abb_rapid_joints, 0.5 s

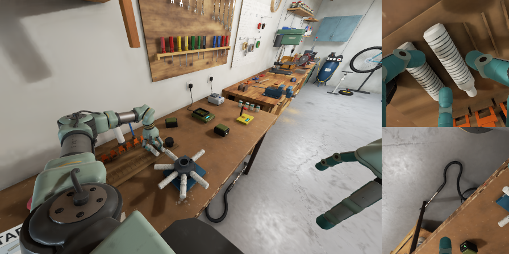R joints 110 31 -73 117 -110 133 133, 365 -115 374, 0 0 -100, 0 100 0, 142, tips 0 -82 147, 71 41 147, -71 41 147. L joints 65 79 -80 82 -119 90 149, 403 590 59, -1 0 -100, -99 12 1, 52, tips 0 34 146, 30 -17 147, -29 -17 147. Torso joints 448. Base. Head 38 36. Camera 94 56 629, 64 49 -59, 61 -79 0
T_ROB_R: MoveAbsJ [110.3,31.4,-73.1,116.8,-110.3,133.1,132.9], vmax, fine, tool0;
T_ROB_R: g_MoveTo 142.1;
T_ROB_R: Set_thumb [0.0,-81.8,146.7];
T_ROB_R: Set_index [70.7,40.8,146.7];
T_ROB_R: Set_middle [-70.7,40.8,146.7];
T_ROB_L: MoveAbsJ [65.5,79.4,-79.7,82.0,-119.3,90.4,149.1], vmax, fine, tool0;
T_ROB_L: g_MoveTo 52.2;
T_ROB_L: Set_thumb [0.0,34.3,146.3];
T_ROB_L: Set_index [29.8,-16.9,146.6];
T_ROB_L: Set_middle [-29.4,-16.6,146.5];
Set_torso [447.7];
Set_base [0.0,0.0,0.0];
Set_head [37.9,36.1];

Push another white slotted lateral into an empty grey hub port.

T_ROB_R: MoveAbsJ [110.2,31.5,-73.1,116.9,-110.3,133.1,133.1], vmax, fine, tool0;
T_ROB_L: MoveAbsJ [64.9,77.9,-84.3,80.2,-116.2,83.6,151.6], vmax, fine, tool0;
T_ROB_L: g_MoveTo 52.5;
T_ROB_L: Set_thumb [0.0,34.4,146.2];
T_ROB_L: Set_index [30.0,-17.3,146.7];
T_ROB_L: Set_middle [-29.5,-16.5,146.5];
Set_torso [448.6];
Set_base [-0.1,0.0,0.0];
